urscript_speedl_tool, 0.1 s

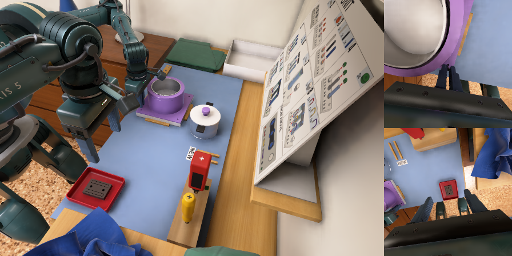R -151 362 307, 1 100 0, -27 0 -96, 76. L -158 582 689, 0 100 0, -28 0 -96, 8. Base. Camera 654, 5 71 70, 100 -7 0

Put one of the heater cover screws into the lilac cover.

speedl(in_tool([0.000, 0.000, 0.000, 0.00, 0.00, 0.00]), a=5) # right
rq_move(80) # right
speedl(in_tool([0.004, 0.000, 0.026, 0.00, 0.00, 0.00]), a=5) # left
rq_move(255) # left
set_base([0.000, 0.000, 0.00])
